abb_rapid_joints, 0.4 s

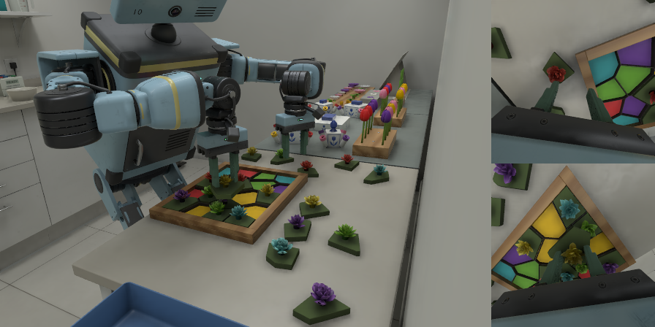R joints 118 28 -89 113 88 -91 97, 440 -83 99, 0 -1 -100, -23 -97 1, 41. L joints 109 54 -82 124 -95 93 52, 421 226 80, -1 0 -100, -31 -95 1, 53. Torso joints 364. Base. Camera 1029 -610 432, -66 67 -35, 72 69 -4
T_ROB_R: MoveAbsJ [118.0,28.5,-88.8,112.5,88.3,-91.3,97.3], vmax, fine, tool0;
T_ROB_R: g_MoveTo 40.6;
T_ROB_L: MoveAbsJ [109.4,54.0,-82.4,124.2,-95.2,92.7,51.8], vmax, fine, tool0;
T_ROB_L: g_MoveTo 53.5;
Set_torso [363.5];
Set_base [0.0,0.0,0.0];

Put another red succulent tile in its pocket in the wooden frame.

T_ROB_R: MoveAbsJ [118.0,18.2,-88.7,107.6,88.1,-91.4,87.3], vmax, fine, tool0;
T_ROB_R: g_MoveTo 38.5;
T_ROB_L: MoveAbsJ [109.2,63.0,-81.0,110.5,-94.7,91.1,13.7], vmax, fine, tool0;
